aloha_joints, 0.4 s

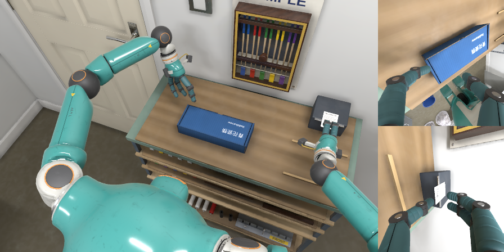R joints 44 89 -48 119 10 -41 87, 575 -376 969, 91 0 -42, 42 0 91, 24, tips 0 -22 145, 12 19 146, -12 19 146. L joints 95 49 -70 62 -62 91 -82, 548 133 987, -24 -39 -89, -39 -80 46, 76, tips 0 51 146, 12 -28 147, -12 -57 147. Torso joints 465. Base. Camera -71 -234 1855, 48 29 -83, 39 -92 -9
[1.652, 0.849, -1.229, 1.089, -1.077, 1.580, -1.438, 0.60, 0.000, 0.051, 0.146, 0.012, -0.028, 0.147, -0.012, -0.057, 0.147, 0.768, 1.550, -0.840, 2.076, 0.181, -0.718, 1.524, 0.19, 0.000, -0.022, 0.145, 0.012, 0.019, 0.146, -0.012, 0.019, 0.146, 0.465, 0.000, 0.000, 0.000]

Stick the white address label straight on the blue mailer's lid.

[1.692, 0.788, -1.243, 1.045, -1.149, 1.655, -1.686, 0.57, 0.000, 0.051, 0.145, 0.012, -0.020, 0.147, -0.012, -0.057, 0.147, 0.726, 1.540, -0.819, 2.043, 0.100, -0.683, 1.563, 0.21, 0.000, -0.023, 0.146, 0.012, 0.022, 0.147, -0.012, 0.021, 0.147, 0.466, 0.000, 0.000, 0.000]
